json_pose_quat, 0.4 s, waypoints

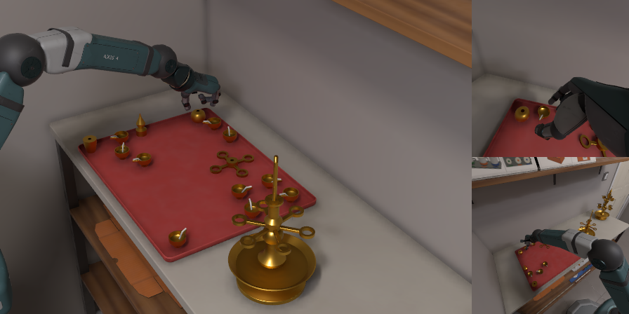R 737 185 90, 13 41 -90, 96 -29 0, 32, tips 15 14 124, 15 79 126, 6 43 74. Base. Camera -29 -1129 930, 46 70 -55, 83 -55 0
{"arm": {"position": [0.737, 0.185, 0.090], "rotation": [0.131, -0.784, -0.580, -0.176], "gripper": 0.032, "thumb": [0.015, 0.014, 0.124], "index": [0.015, 0.079, 0.126], "middle": [0.006, 0.043, 0.074]}, "base": [0.000, 0.000, 0.000]}

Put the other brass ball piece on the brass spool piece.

{"arm": {"position": [0.763, 0.239, 0.062], "rotation": [0.137, -0.768, -0.600, -0.178]}}
